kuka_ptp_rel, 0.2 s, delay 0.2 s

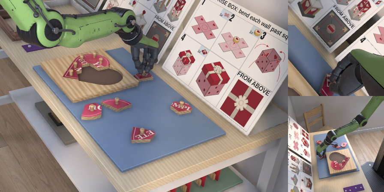R joints 21 11 63 -47 5, 599 -288 42, 0 -13 -99, 99 -14 1, 3, tips 16 36 124, 24 54 125, 6 55 125, -10 41 61. Torso joints 831. Base. Camera -519 -1012 795, 71 45 -54, 58 -81 9

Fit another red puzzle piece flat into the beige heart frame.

PTP_REL {A1 0.33, A2 -0.58, A3 -0.39, A4 -0.28, A5 -11.23}
GRIP(0.0)
SET_thumb({thumb_x -1.2, thumb_y -0.1, thumb_z 0.0})
SET_ring({ring_x 0.0, ring_y 1.0, ring_z -0.9})
